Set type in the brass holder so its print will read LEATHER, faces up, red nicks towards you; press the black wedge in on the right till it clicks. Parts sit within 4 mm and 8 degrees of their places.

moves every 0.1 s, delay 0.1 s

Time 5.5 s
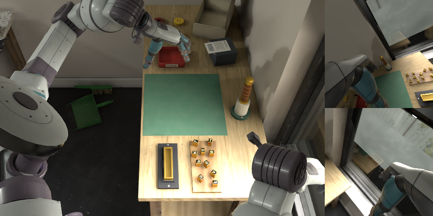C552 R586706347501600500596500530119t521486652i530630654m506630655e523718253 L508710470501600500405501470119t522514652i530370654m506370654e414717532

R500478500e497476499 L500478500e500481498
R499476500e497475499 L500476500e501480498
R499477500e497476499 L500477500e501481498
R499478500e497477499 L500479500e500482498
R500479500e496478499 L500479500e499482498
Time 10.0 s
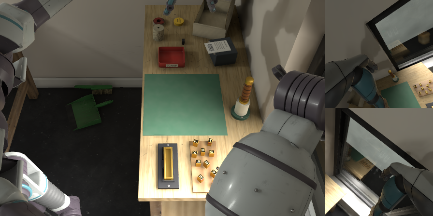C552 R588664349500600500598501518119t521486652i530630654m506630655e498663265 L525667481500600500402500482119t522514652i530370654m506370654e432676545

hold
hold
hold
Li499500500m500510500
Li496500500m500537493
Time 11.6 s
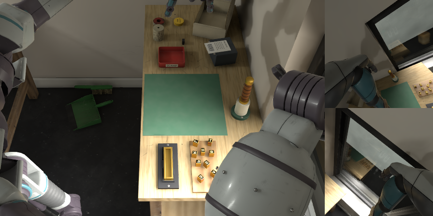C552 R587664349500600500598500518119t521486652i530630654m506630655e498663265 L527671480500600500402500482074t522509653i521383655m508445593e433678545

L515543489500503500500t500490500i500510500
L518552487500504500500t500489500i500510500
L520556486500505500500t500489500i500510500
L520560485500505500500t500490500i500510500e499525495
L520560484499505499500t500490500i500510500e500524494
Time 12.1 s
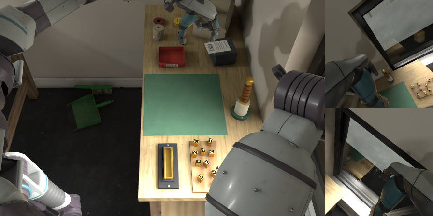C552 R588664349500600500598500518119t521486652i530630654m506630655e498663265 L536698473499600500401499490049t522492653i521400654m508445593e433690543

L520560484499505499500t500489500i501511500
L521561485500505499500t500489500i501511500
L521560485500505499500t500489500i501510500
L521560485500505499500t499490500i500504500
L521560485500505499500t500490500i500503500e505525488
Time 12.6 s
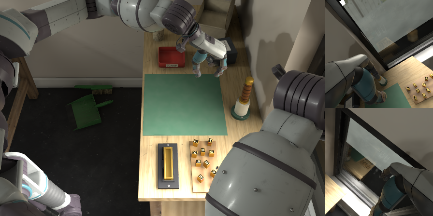C552 R588664349500600500598500518119t521486652i530630654m506630655e498663265 L547730465499600500400499499025t522475653i523415655m508445593e436705537

L521560485500505499500t500501500i500502500e506524487
L521560485500505499500t501494499i502511498m500500498e507525485
L521561485499505499500t500498500i500501500m500500501e507526483
L521560485499505499500t500496500m500500501e508526481
L521559485500505499500t500497500i500501500m500500501e509525480
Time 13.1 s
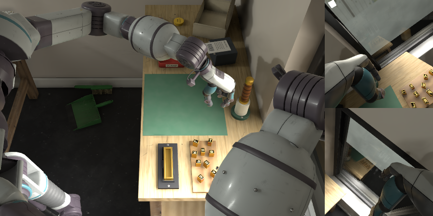C552 R588664349500600500598500518119t521486652i530630654m506630655e498663265 L558763456499600500400499509017t522469653i523418654m508445593e440718528

L519554486500504499500t500489497i501512497m500500496e509522481
L517546488500503499500t499499500i499498500m500501500
L514533491500502498500m500500501
L510523493i499492502
L506512496500501499500
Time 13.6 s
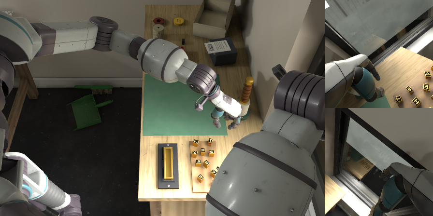C552 R588664349500600500598500518119t521486652i530630654m506630655e498663265 L566784450499600500401499514015t521467653i523417655m508446593e445727520

hold
hold
hold
L492501497
L484502492
L474504486
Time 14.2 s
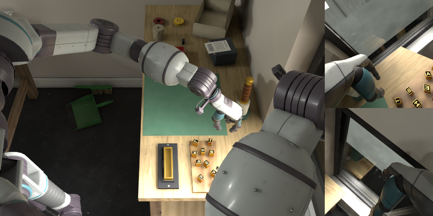C552 R588664349500600500598500518119t521486652i530630654m506630655e498663265 L564786449500600500401500515016t521467653i523416655m508446593e443728520

L466504482
L459505479e482506508
L457506478
L460506478
L465507481
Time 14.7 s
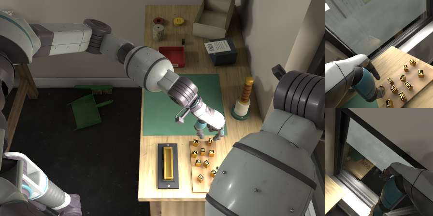C552 R587664349500600500598500518119t521486652i530630654m506630655e498663265 L545788439501600500401501515016t521467653i523416655m508446593e433733523

L474510486
L483513491
L492513496
L498510498
L501506500
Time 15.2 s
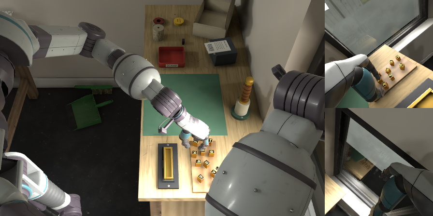C552 R587664349500600500598500518119t521486652i530630654m506630655e498663265 L534794433500600500401500515016t521467653i523416655m508446593e429736523

hold
L500500500
hold
L500501500
L502505497
L504509494500499500500
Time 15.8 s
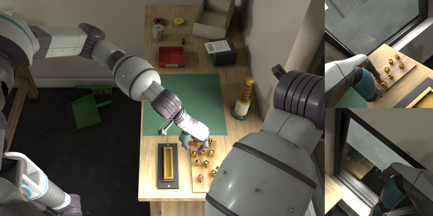C552 R587664349500600500598500518119t521486652i530630654m506630655e498663265 L535796433500600500401500515016t521467653i523416655m508446593e430737522

L504512495
L502512498500499500500e502503496
L500510499
L500508500
hold
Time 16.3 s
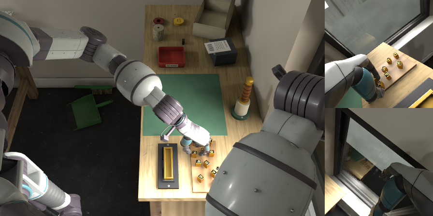C552 R588664349500600500598500518119t521486652i530630654m506630655e498663265 L536801432500600500401500514016t521467653i523417655m508446593e430739520

hold
hold
Lt500496500i500504500
Lt501493500i501508500
Lt500490500i501510500
Lt500491500i500506500
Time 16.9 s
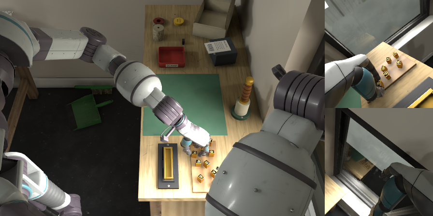C552 R588664349500600500598500518119t521486652i530630654m506630655e498663265 L536801431500600500401500514008t521462653i524422655m508446593e430739520

Lt500501500i500502500
L500501500t501493497i502510496m500500498
Lt502484494i503519493m500501496
Lt503477492i504522491
Lm500500496
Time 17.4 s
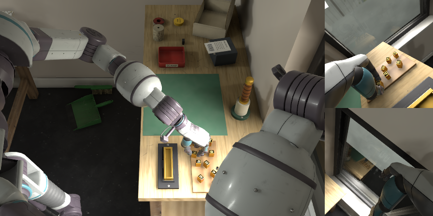C552 R588664349500600500598500518119t521486652i530630654m506630655e498663265 L536802431500600500401500514004t521460653i524426654m508446590e430739520

Li504522492m500500496
Lm500500496
Lm500500496
hold
Lm500500496
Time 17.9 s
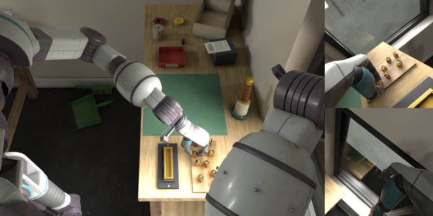C552 R587664349500600500598500518119t521486652i530630654m506630655e498663265 L536802431500600500401500514003t521460653i525426655m509446584e430739520

L500498500
L500495500m500499497
L500491500
L500487500
L500482500
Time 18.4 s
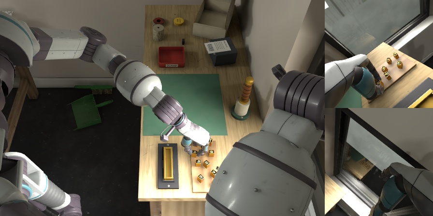C552 R588664349500600500598500518119t521486652i530630654m506630655e498663265 L536799431500600500401500514004t521460653i525426655m509445580e430738520

L500477500
L500480500
L500490500
hold
hold
